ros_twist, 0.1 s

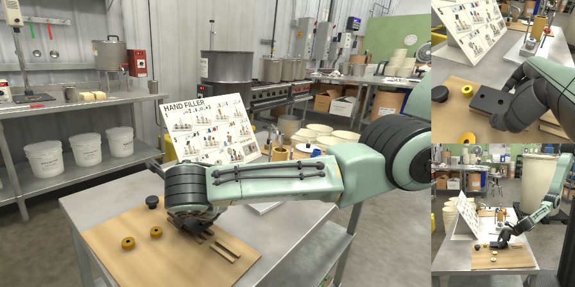R 549 327 41, 49 7 -87, 13 -99 0, 31, tips 20 21 149, 20 90 150, 8 52 81, -13 49 73. Base. Camera 121 613 437, 71 -60 -36, -64 -77 3

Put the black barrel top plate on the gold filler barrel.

twist: {linear: {x: 0.038, y: -0.077, z: 0.145}, angular: {x: 0.00, y: 0.01, z: -0.08}}
gripper: {position: 0.016}
thumb: {thumb_x: 0.000, thumb_y: 0.000, thumb_z: 0.000}
index: {index_x: 0.000, index_y: 0.000, index_z: 0.000}
middle: {middle_x: 0.000, middle_y: 0.000, middle_z: 0.000}
ring: {ring_x: 0.000, ring_y: 0.000, ring_z: 0.000}
cmd_vel: {linear: {x: 0.000, y: 0.000}, angular: {z: 0.00}}
